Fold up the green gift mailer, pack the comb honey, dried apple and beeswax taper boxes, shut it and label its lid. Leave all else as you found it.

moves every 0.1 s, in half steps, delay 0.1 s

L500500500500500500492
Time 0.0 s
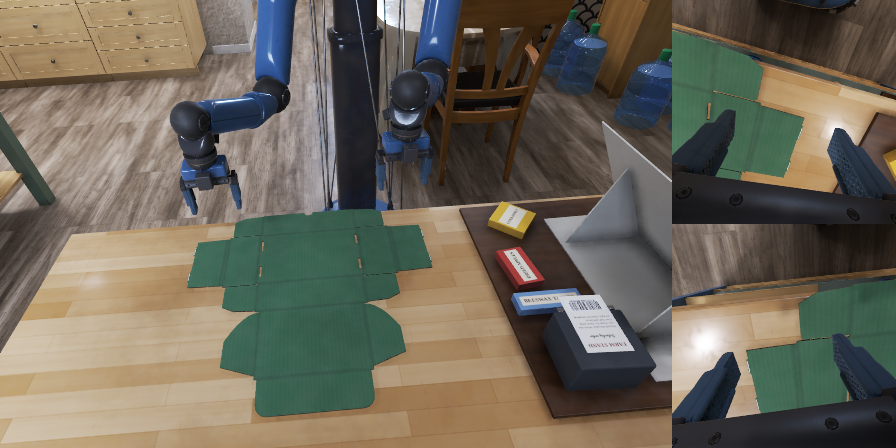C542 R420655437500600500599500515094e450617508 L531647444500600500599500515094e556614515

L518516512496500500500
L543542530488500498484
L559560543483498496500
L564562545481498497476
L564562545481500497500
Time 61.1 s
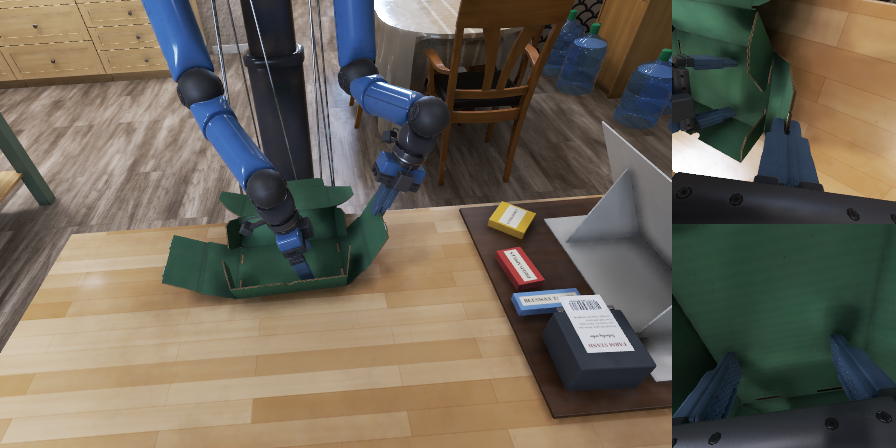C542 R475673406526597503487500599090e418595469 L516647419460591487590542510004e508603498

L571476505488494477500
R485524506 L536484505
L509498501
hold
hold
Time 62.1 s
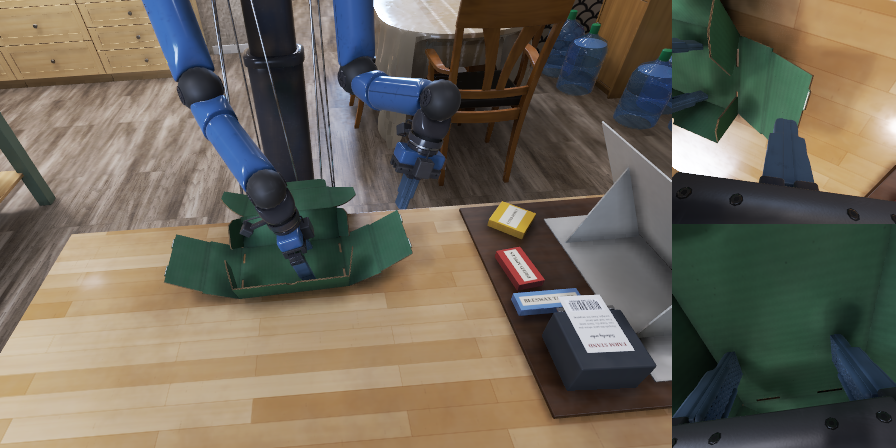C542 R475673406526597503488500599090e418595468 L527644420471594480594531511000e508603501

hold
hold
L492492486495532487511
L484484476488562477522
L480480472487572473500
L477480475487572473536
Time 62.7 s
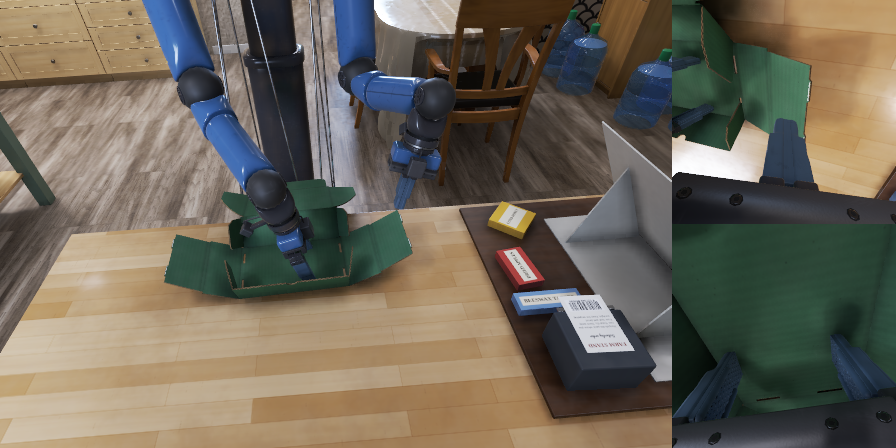C542 R475673406526597503488500599090e418595468 L526642418474595481597525494000e508603499

L470484480489572474500
L460488486492574475540
L443494497494574474527
L428500508496574476531
L418504516498574475500
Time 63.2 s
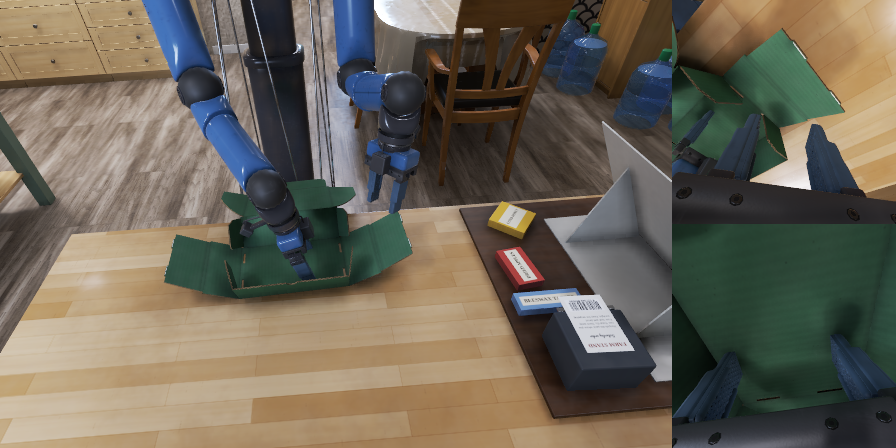C542 R475673406526597503488500599090e418595468 L515638414488598485566497425053e507603497

L418508516500570474527
L434536512501556480500
L455562506500540489500
L477558503500520496500
L494540500
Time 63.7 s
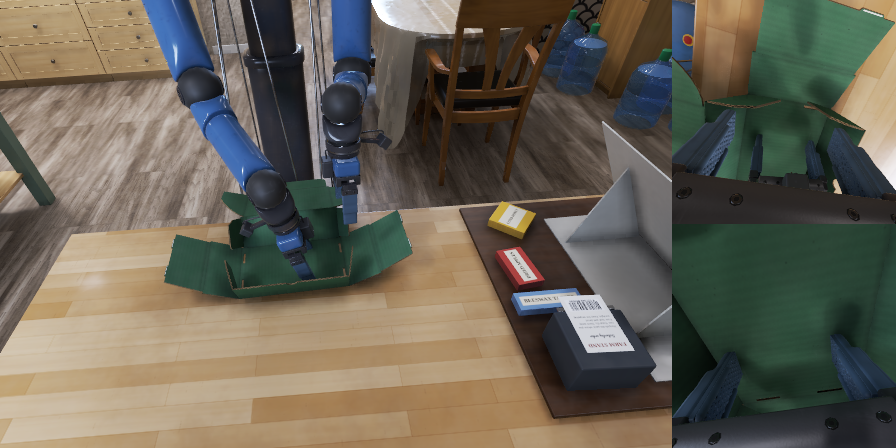C542 R475673406526596503488500599090e418595468 L498643418501599488516488402094e504604503

L499532498500500500500
L500530494
L499518483
L501512471
L503512464
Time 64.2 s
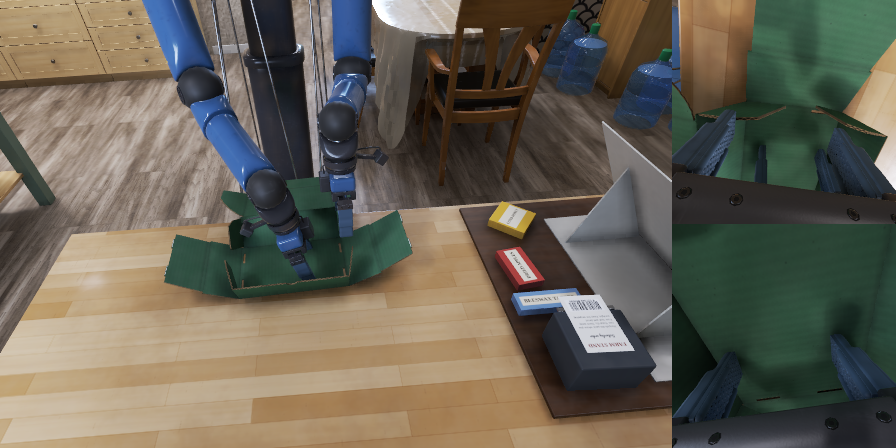C542 R475673406526597503488500599090e418595468 L496652418502599488510488401093e504603503

L503514464
L503516464
L502518469500498500491
L501518480504498500500
L500516494510500503489
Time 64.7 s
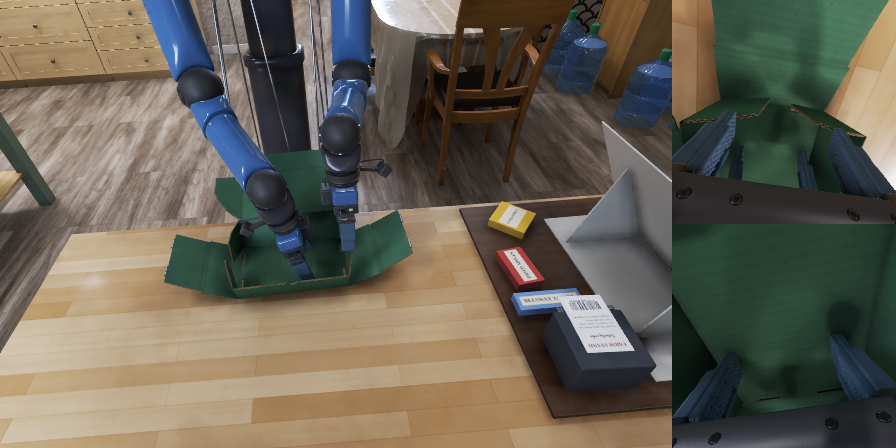C542 R475673406526597503488500599090e418595468 L497654409502599489510489401093e504603494

L496512502510500503500
R485516506501500502484 L497508503507498501500
R479478506 L496508506509498501500
R472434505502500504467 L496510506512500502500
R475400497498502501500
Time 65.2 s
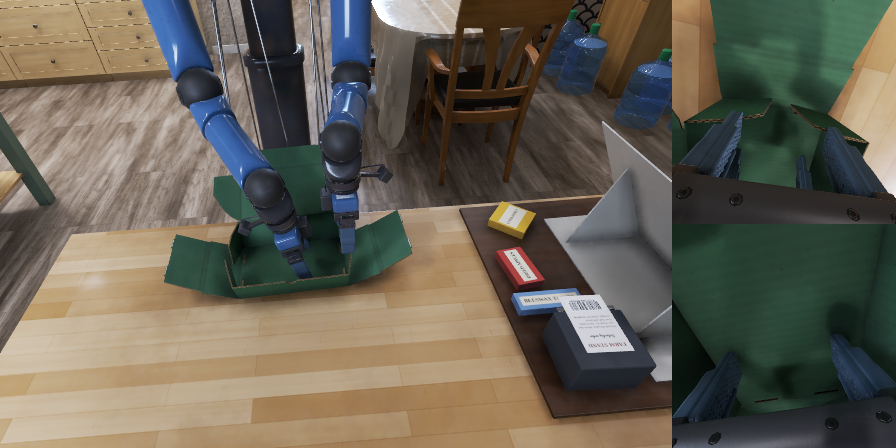C542 R473672407525597504488499599089e417596470 L497655409501600496510496401081e503602490

R469400498500506500464
R449414497505516502500
R429430495508526503476
R411450493510536503500
R400464493512542502484
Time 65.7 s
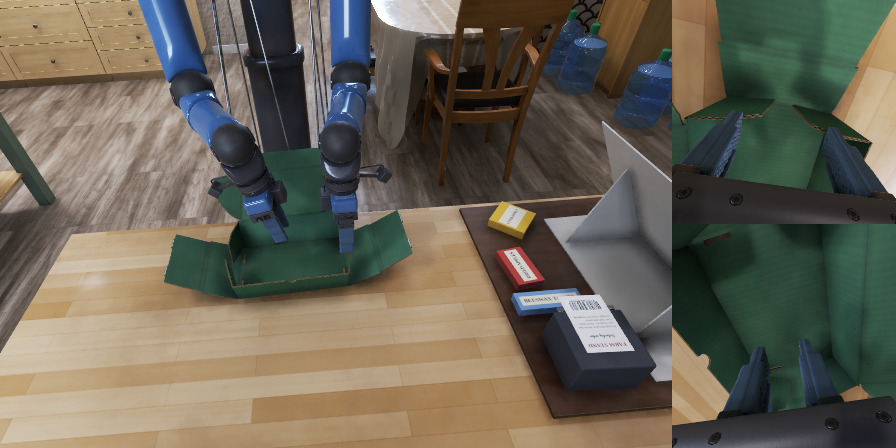C542 R461647407525597503499497600024e410599476 L496655409500600498510498401081e503602489

R396472493512546502500
R393474492512548502492
R393478487508554503500
R394486483503562503500
R394494479499568503500
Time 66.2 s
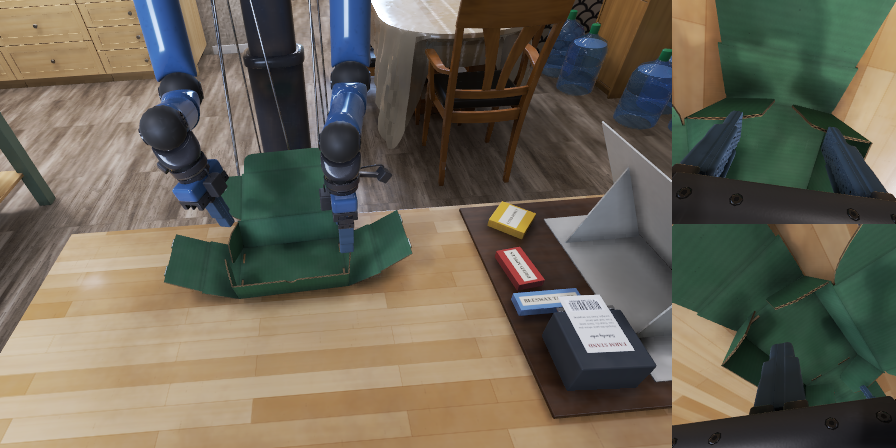C542 R433639406525597501542489590000e402601481 L496655409500600498510498401081e503602489

R392500479500572500500
R396514484508572493500
R402530493515570483500
R409542498521566476500
R419554503525560470500
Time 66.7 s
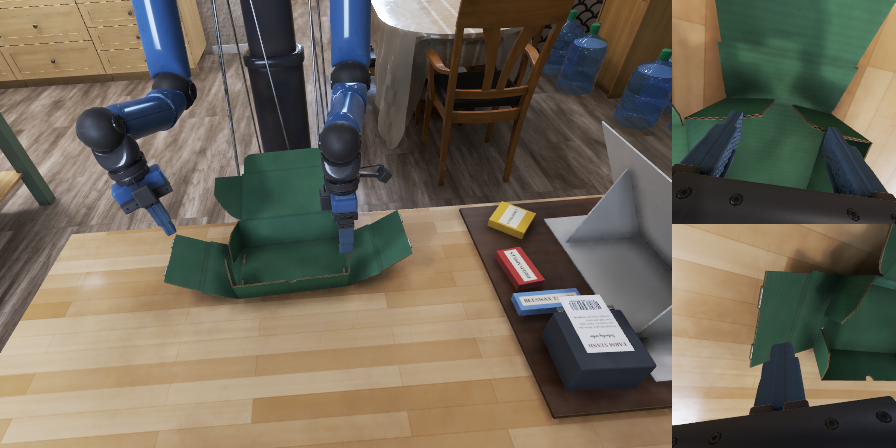C542 R405641402527596489587480545000e396602486 L496655409500600498510498401081e503602489

R448572504526540468500
R475588508525516466500
R495592509521502468500
R506588508518496471500
R506562508514494481500
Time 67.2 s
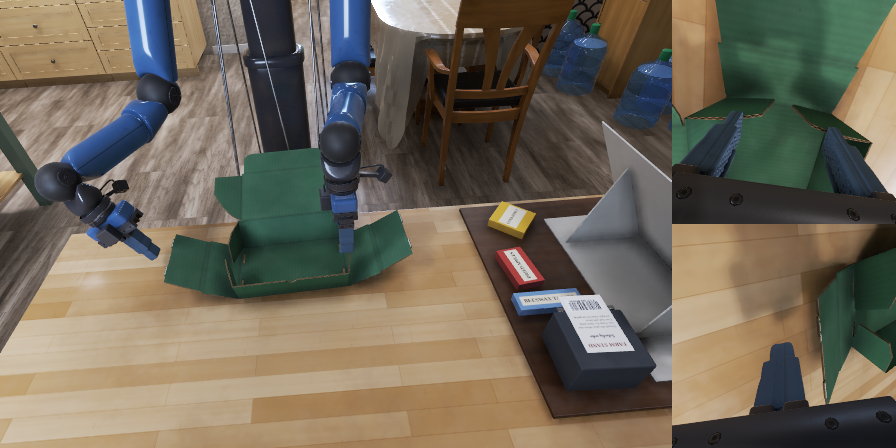C542 R392662404553585500584447509000e388600478 L496655409500600498510498401081e503602489

R503526503
hold
L501510502
R500500500500500500500
R500502500
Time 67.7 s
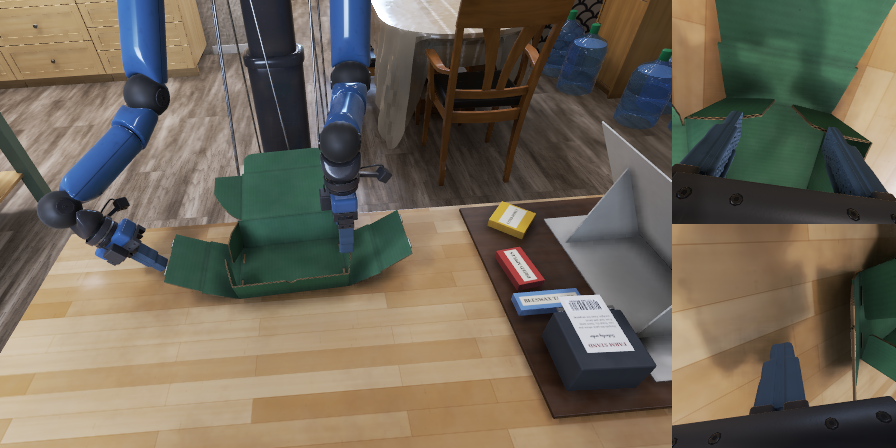C542 R393670405560580506579439508000e385598472 L496655409500600498510498401081e503602489

R506500500501500502500
R532492500500498506500
R554478500499498507511 L500510500503500501486
R559462502500498496500 L497512499503498501500
R554450504503500486526 L494514500503498501473
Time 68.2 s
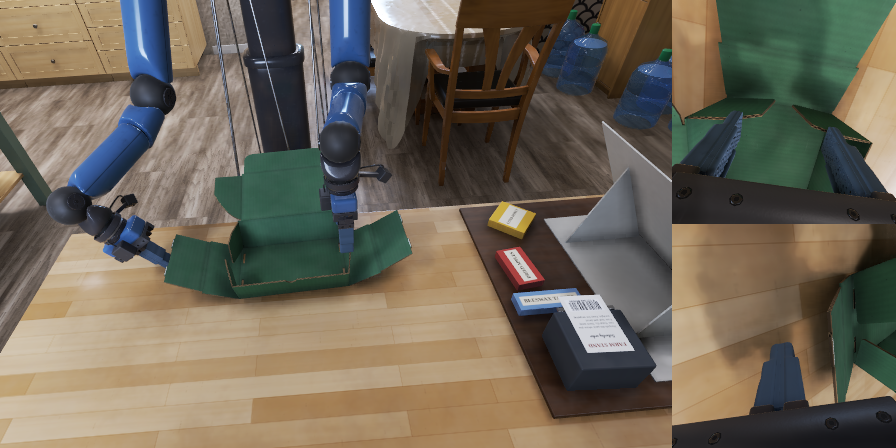C542 R399667405558582506581442509000e389599475 L496655409501600498510498401081e503602489

R548448502501500493500 L489516500
R548452502500500504538 L484516498503500501471
R551456503498500512500 L481514497
R552458507498500516512 L484512498
R552458507497500519500 L484514498
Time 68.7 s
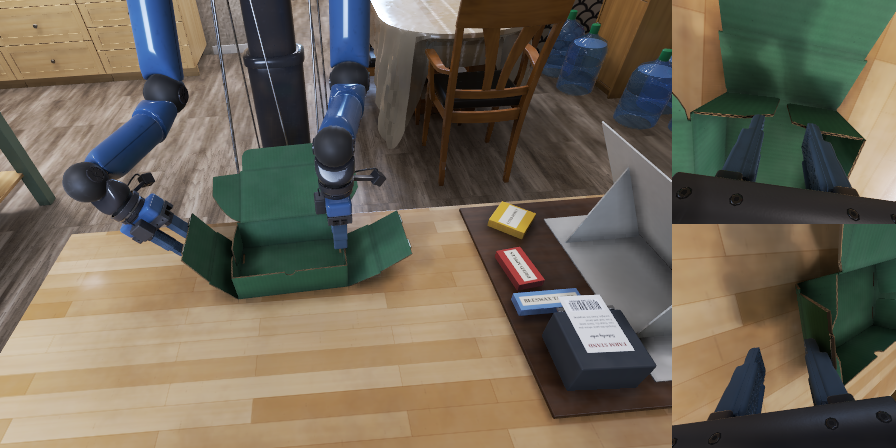C542 R413654407558581507581442509044e393601481 L493657409501600499511499401040e503602489

R554464506499500518500 L485516500
R561476505500500511500 L487518501
R564490504500500504500 L492518501
R564510504 L494516502
R558530504
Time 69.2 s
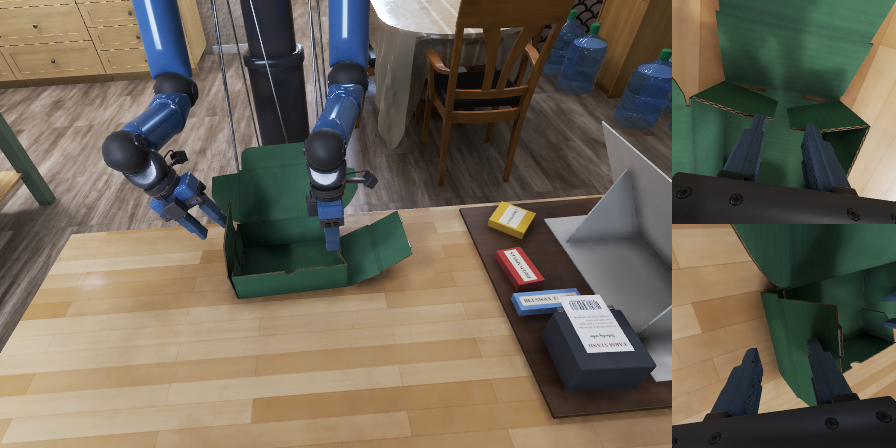C542 R429646409546589505588453510046e398602485 L489658408501600499511499401039e502602488

R541550505
R525562503502500504503
R511556500501498519500
R504544498502496536500
R504532498507496543500
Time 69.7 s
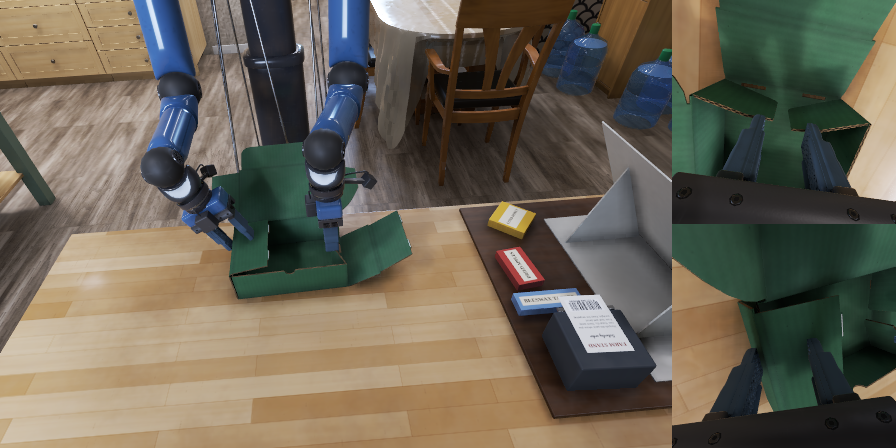C542 R439657410541591506590458510047e400602485 L489658408501600499511499401039e502602488

R504528498515496541500
R501526497522496538500
R499528498527496534494
R499530498531496528500
R497532497534498521492
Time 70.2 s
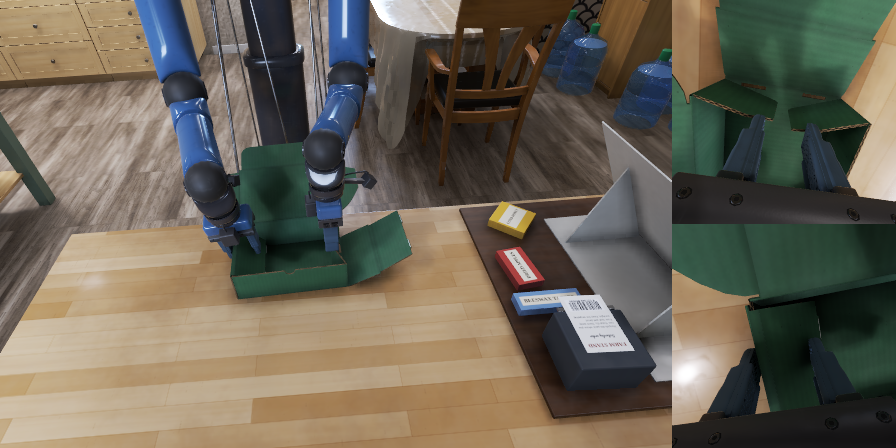C542 R440665410506597522599492511050e409597471 L489658408500600499511499401039e502602488

R494536496527500513500
R493542499518500506500
R492530501
R493522503504500500494
R490520506
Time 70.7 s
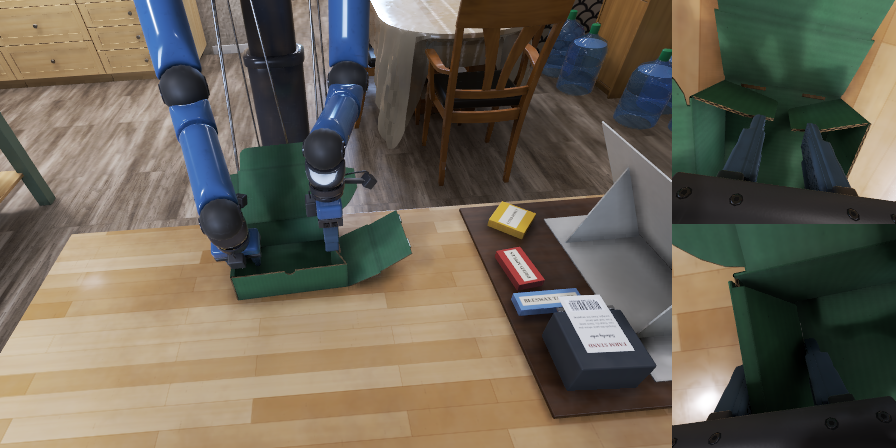C542 R439672409495592539599500511042e415588454 L489658408500600498511498401038e502601488

R490518506508502499490
R490508506510502498490
R492498507511504500490
R490494508512504502490
R490492508510504503490
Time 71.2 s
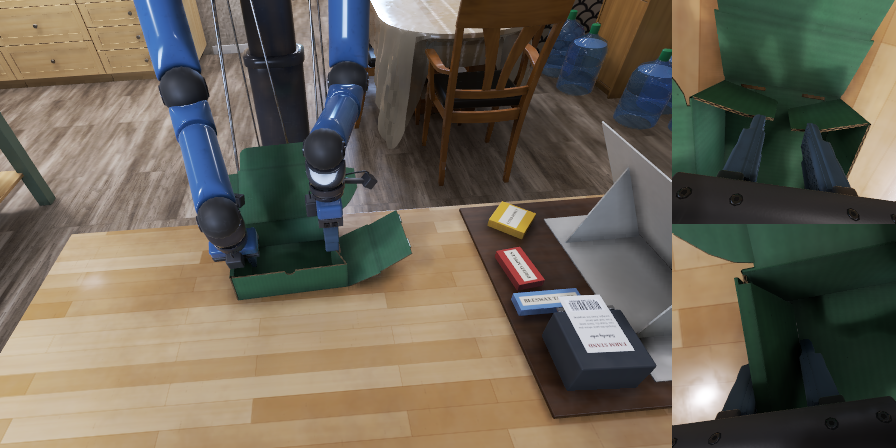C542 R438672408496592538599500513033e414589456 L489658408500600498511498401039e502602488

R490492506510504503490
R489492505510504503490
R489494505510502503490 L502514504
R491494504508502503490
R493496503508502503490
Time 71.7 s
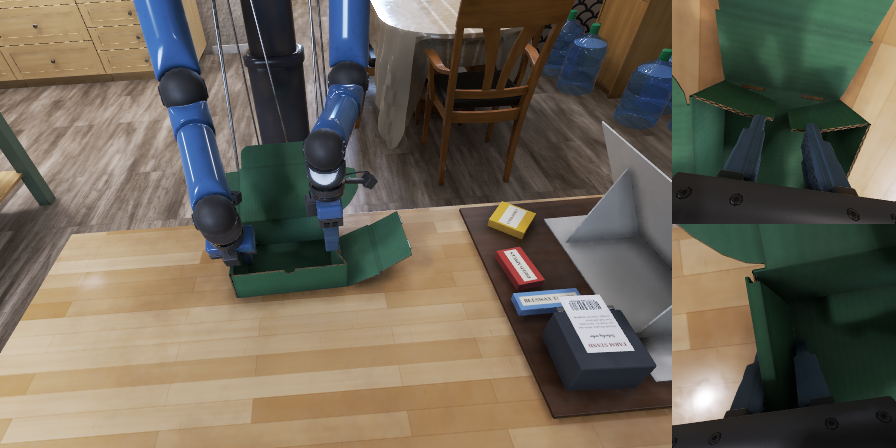C542 R437671409496592539599499512023e413590456 L489658408500600499510499401039e502602488

R494496502508502503490
R496498502505502502490
R497498503505502502491
R497498503505502502491
R497498503505502502491
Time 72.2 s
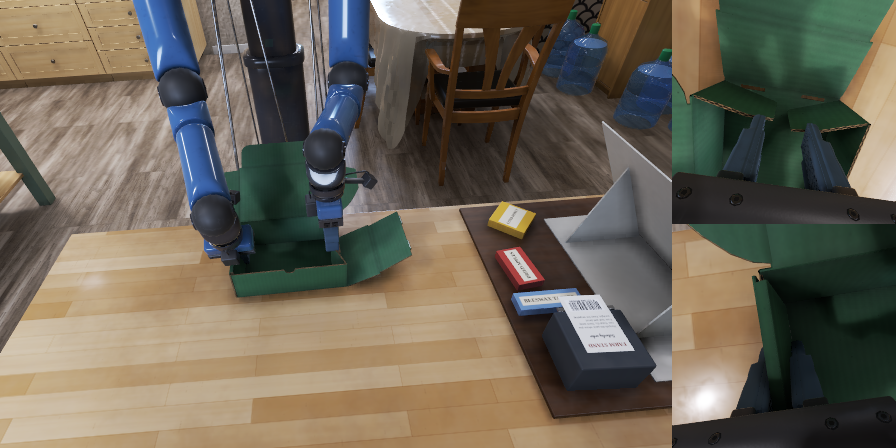C542 R436670409496592540599499512017e413590456 L489658408500600499511499401039e502602488

hold
hold
R496500502505502496500
R496498502503502490500
R496496502501502487500
R496494502499502487500
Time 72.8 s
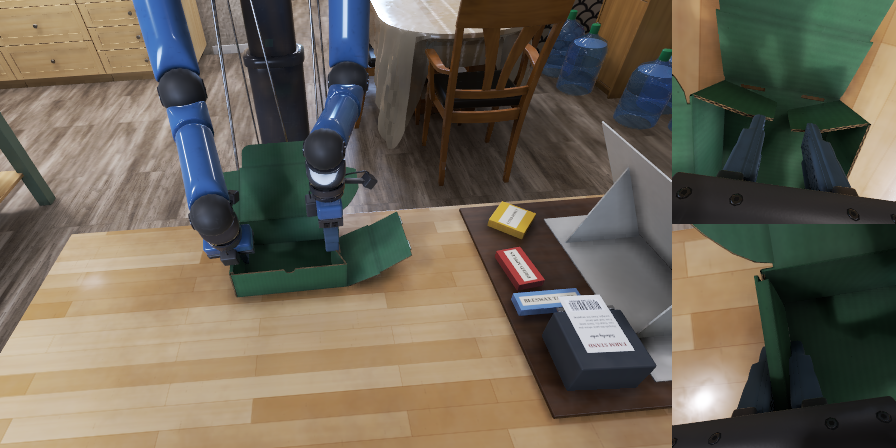C542 R436670409498592539599497512016e412591457 L489658408500600499511499401039e502602488

R498494501500502489500
R499496498499500492500
R501498497503500501500
R501500497506500510500
R502500499508500510500
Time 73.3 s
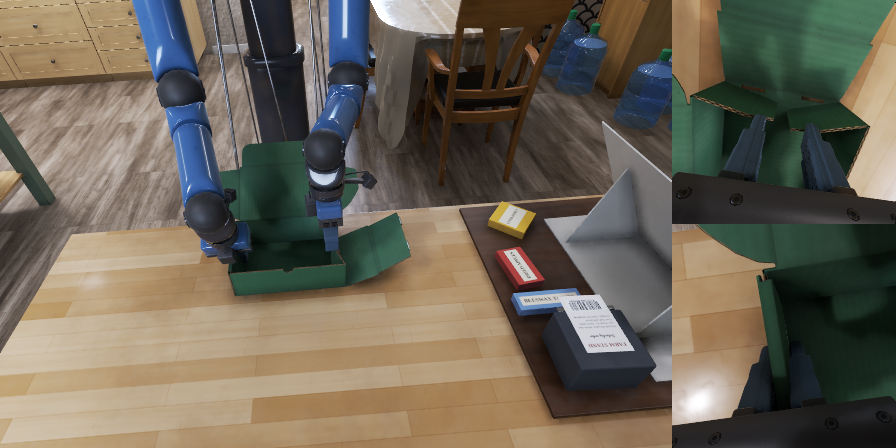C542 R436669409500592539599496511016e412591458 L489658408500600499511499401038e502602488

hold
hold
R500498500500498496500
R498498501495498487500
R499496498491500482500
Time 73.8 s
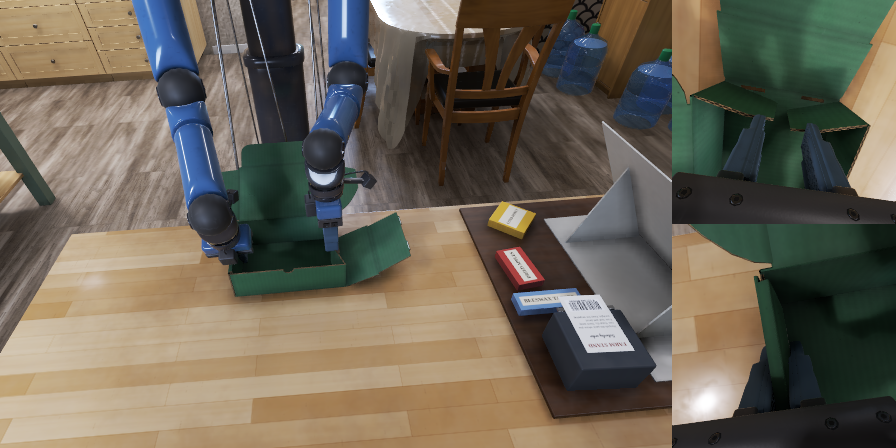C542 R436669409497592540599499511015e412591457 L489658408500600499511499401039e502602488

R499494498488500481500
R500494496489500483500
R500496494493500488500
R500500494504500500500
R500502494513498510500
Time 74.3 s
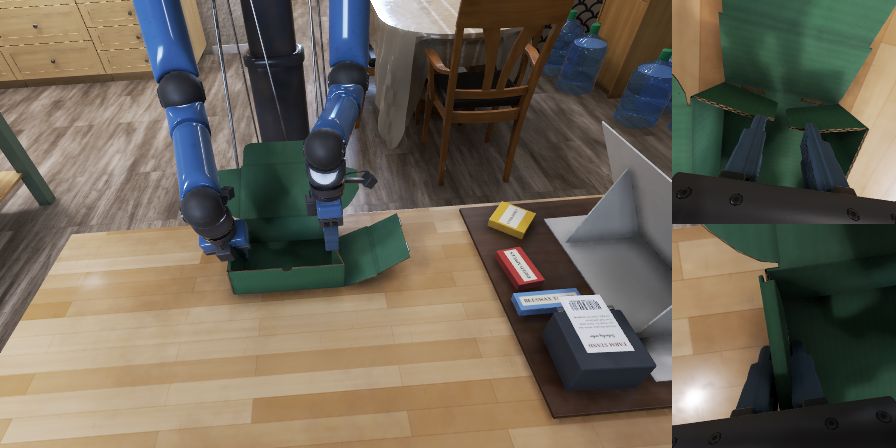C542 R436669410503593536599492511018e410594462 L489657408500600498510498401037e502602488

R502502499514500507492
R504498498509500501492
R504498498506500498493
R504498498506500498493
hold
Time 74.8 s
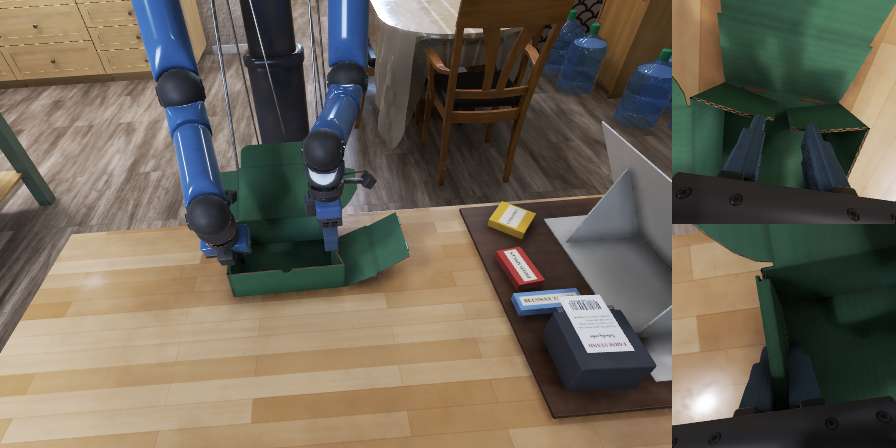C542 R435670409497591541599499511014e412590457 L489658408501600499511499401038e502602488

hold
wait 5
R504510500504500500506
R504520498503500503500
R503522501
R501526502
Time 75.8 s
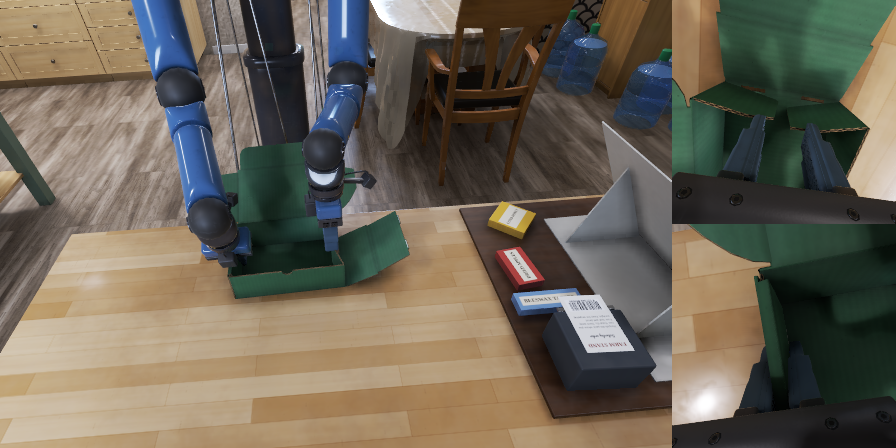C542 R435671409497591541599499511014e413589455 L489658408500600499511499401039e502602488

R501530502
R502530504505500502506
hold
R500522506 L505516502
R500512506 L519512503
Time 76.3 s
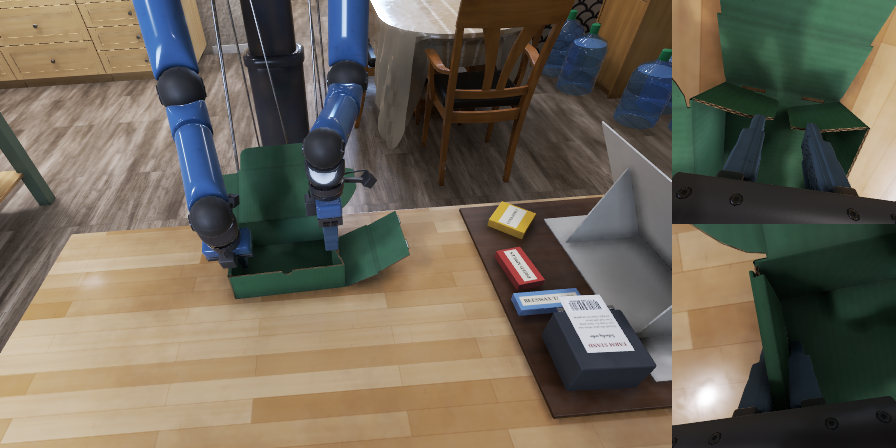C542 R435672408497593537599500510015e413590456 L489657409501600498511498401039e502601487

R500502506 L532502504503500501497
R501500508514498503500 L539470506
L539432506503496501500
L545418505500480504500
L551428507497462510500
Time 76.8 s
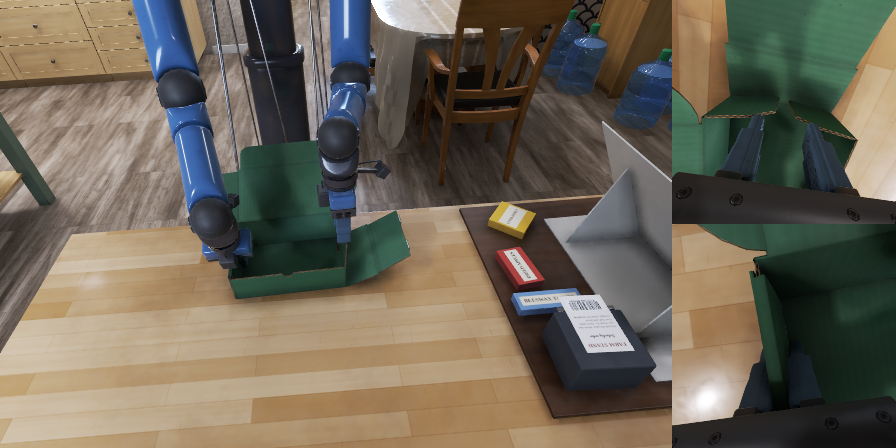C542 R435672408496592539599499510014e413590456 L496650409500600499512499401041e503602489

L552456507496444512497
L552482507495430515500
L554492506496424517497
L554494504496424517500
L554498506498426516497
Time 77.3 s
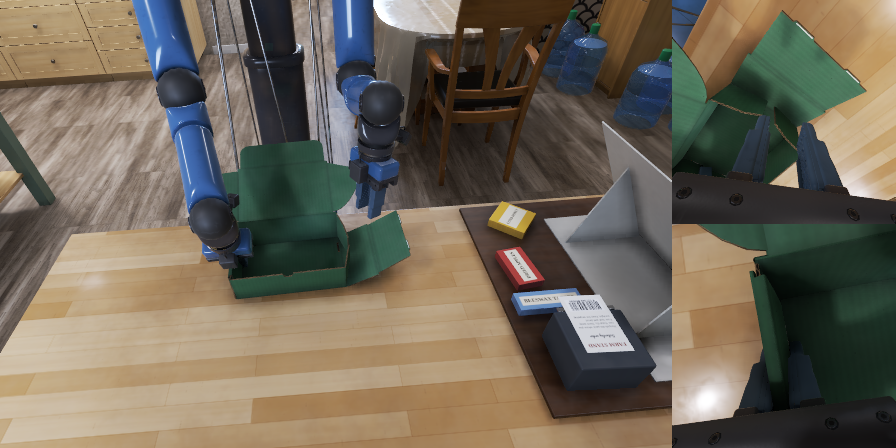C542 R435672408496592539599499511014e413590456 L511639411489599492562501422030e507602492

L558506509499428520500
L566518514505430524497
L573532520510432530500
L576544521514438533497
L569556521517446536500
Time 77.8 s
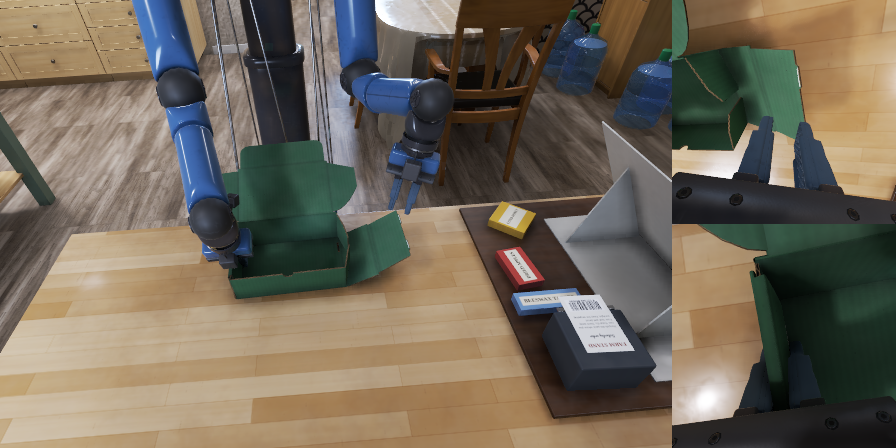C542 R435672408496592539599499511014e413590456 L528642415476596484596520479024e510603495

L542572517517468536497
L514586514514490535500
L499590509511502532497
L492586507510506530500
L492558507508506520497
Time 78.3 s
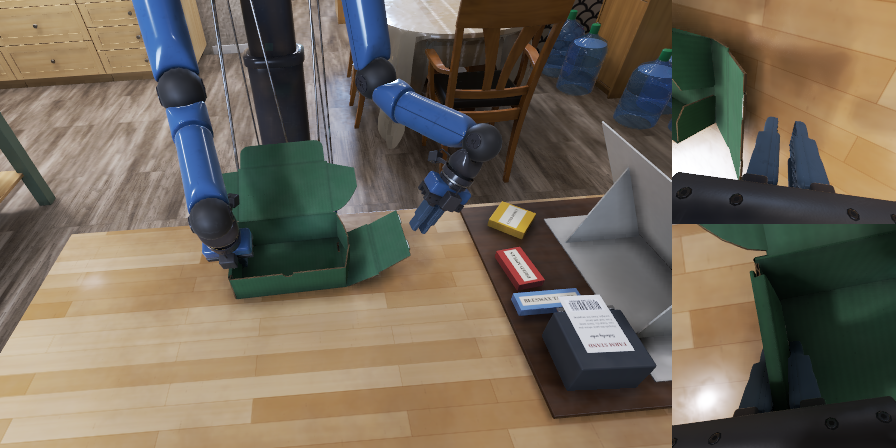C542 R435672408496592539599499511014e413590456 L537663419448585489585553508015e519600488

L497522503
L498504501500500500497
hold
L500500500500500500497
hold
